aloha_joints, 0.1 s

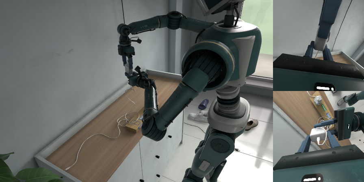R joints 104 -2 -104 54 -70 87 167, 544 26 362, 0 -1 -100, -91 40 0, 55. L joints 29 29 -58 109 -38 -37 -104, 544 23 308, 91 -41 1, -41 -91 1, 28. Torso joints 485. Base. Camera -104 895 809, 49 -71 -50, -84 -53 -8
[0.514, 0.499, -1.010, 1.909, -0.660, -0.653, -1.822, 0.26, 1.817, -0.027, -1.823, 0.948, -1.225, 1.521, 2.920, 0.50, 0.485, 0.000, 0.000, 0.000]

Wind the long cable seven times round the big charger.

[0.513, 0.499, -1.010, 1.909, -0.660, -0.654, -1.822, 0.00, 1.818, -0.027, -1.822, 0.948, -1.224, 1.523, 2.920, 0.13, 0.486, 0.000, 0.000, 0.000]
